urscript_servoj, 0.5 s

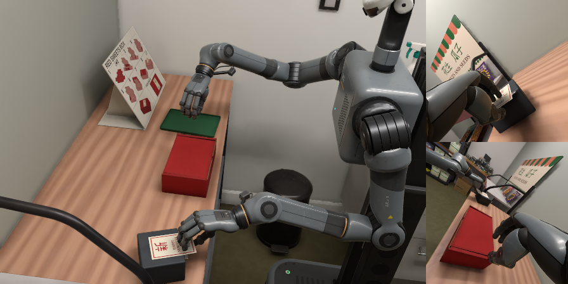R joints 32 45 -17 104 87 -73 -36, 585 -137 164, 7 23 -97, 28 93 24, 30, tips 17 24 124, 26 70 125, 6 70 125, -15 70 121. L joints -21 7 -1 122 -29 -36 36, 509 376 84, 53 23 -81, -75 -31 -58, 23, tips 17 -27 124, 25 -67 125, 6 -67 124, -14 -65 121. Torso joints 661. Base. Camera 389 1146 931, 8 -82 -56, -99 -14 6
servoj([0.5521, 0.7919, -0.3053, 1.8144, 1.5267, -1.2704, -0.6338]) # right
rq_move(176) # right
set_thumb([0.017, 0.024, 0.124]) # right
set_index([0.026, 0.070, 0.125]) # right
set_middle([0.006, 0.070, 0.125]) # right
set_ring([-0.015, 0.070, 0.121]) # right
servoj([-0.3618, 0.1135, -0.0132, 2.1272, -0.4976, -0.6250, 0.6328]) # left
rq_move(194) # left
set_thumb([0.017, -0.027, 0.124]) # left
set_index([0.025, -0.067, 0.125]) # left
set_middle([0.006, -0.067, 0.124]) # left
set_ring([-0.014, -0.065, 0.121]) # left
set_torso([0.661])
set_base([0.000, 0.000, 0.0000])

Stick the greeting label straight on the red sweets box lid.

rq_move(175) # right
set_thumb([0.017, 0.023, 0.124]) # right
set_ring([-0.015, 0.071, 0.121]) # right
rq_move(234) # left
set_thumb([0.017, -0.035, 0.124]) # left
set_index([0.025, -0.058, 0.125]) # left
set_middle([0.006, -0.059, 0.124]) # left
set_ring([-0.013, -0.054, 0.121]) # left
set_base([0.000, 0.000, 0.0001])
